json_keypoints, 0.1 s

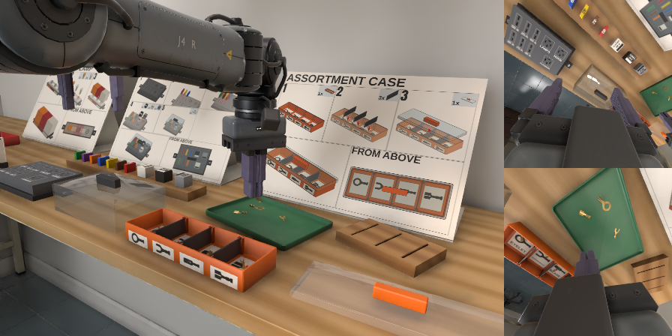R 405 -271 77, 1 0 -100, 77 -64 1, 3. L 419 100 193, 0 0 -100, 34 -94 0, 94. Base. Camera -142 -516 281, 88 40 -27, 42 -91 2
{"right": {"points": [404.1, -270.2, 196.7, 396.6, -263.3, 76.6, 413.9, -277.8, 76.9]}, "left": {"points": [419.4, 100.4, 313.4, 438.6, 46.6, 193.4, 400.1, 153.9, 193.4]}, "base": [0.0, 0.0, 0.000]}

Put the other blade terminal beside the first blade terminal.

{"right": {"points": [359.0, -261.4, 196.7, 350.2, -256.3, 76.8, 367.3, -266.7, 76.7]}, "left": {"points": [418.8, 100.5, 313.5, 438.2, 46.9, 193.6, 399.8, 154.2, 193.5]}}
